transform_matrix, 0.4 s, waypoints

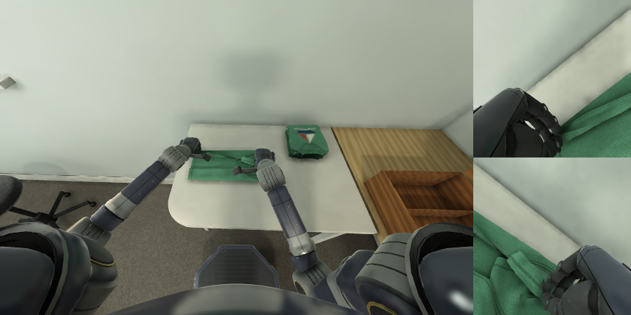R 489 -94 840, 25 -2 -97, 97 -5 25, 0, tips 16 44 122, 21 57 125, 4 54 123, -13 52 122, -28 54 110. L 559 184 828, 24 -1 -97, -97 5 -24, 0, tips 16 -43 122, 21 -57 125, 4 -56 124, -12 -53 122, -28 -54 109. Base. Head 0 54. Camera 106 1 1419, 59 0 -81, 0 -100 0
right matrix: 0.056 0.968 0.247 0.489 0.998 -0.054 -0.016 -0.094 -0.002 0.247 -0.969 0.840; gripper: 0.000; thumb: 0.016 0.044 0.122; index: 0.021 0.057 0.125; middle: 0.004 0.054 0.123; ring: -0.013 0.052 0.122; little: -0.028 0.054 0.110
left matrix: -0.053 -0.970 0.239 0.559 -0.999 0.052 -0.012 0.184 -0.001 -0.239 -0.971 0.828; gripper: 0.000; thumb: 0.016 -0.043 0.122; index: 0.021 -0.057 0.125; middle: 0.004 -0.056 0.124; ring: -0.012 -0.053 0.122; little: -0.028 -0.054 0.109
base: 0.000 0.000 0.000
head: 0.000 0.943

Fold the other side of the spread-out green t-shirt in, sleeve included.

right matrix: 0.056 0.968 0.245 0.484 0.998 -0.053 -0.016 -0.094 -0.003 0.246 -0.969 0.838; gripper: 0.001; thumb: 0.017 0.053 0.118; index: 0.021 0.049 0.122; ring: -0.013 0.053 0.122
left matrix: -0.053 -0.970 0.239 0.558 -0.999 0.052 -0.011 0.185 -0.002 -0.239 -0.971 0.828; thumb: 0.017 -0.053 0.118; index: 0.021 -0.048 0.122; middle: 0.004 -0.054 0.123
head: -0.002 0.943
